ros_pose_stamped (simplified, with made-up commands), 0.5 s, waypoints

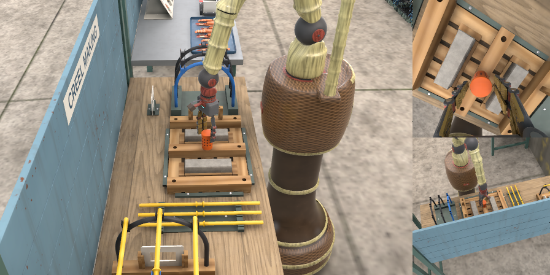R 453 133 125, 1 0 -100, 53 -85 1, 66. Base. Camera 532 1703 1324, -4 -79 -61, -100 4 1
pose: {position: {x: 0.4529, y: 0.1326, z: 0.1253}, orientation: {x: 0.961, y: 0.276, z: 0.003, w: 0.003}}
gripper: {position: 0.0660}
base: {forward: 0.0000, left: 0.0000, turn_left: 0.000}

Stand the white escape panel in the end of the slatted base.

pose: {position: {x: 0.4890, y: 0.0814, z: 0.1766}, orientation: {x: 0.941, y: 0.339, z: -0.001, w: 0.001}}
gripper: {position: 0.0320}
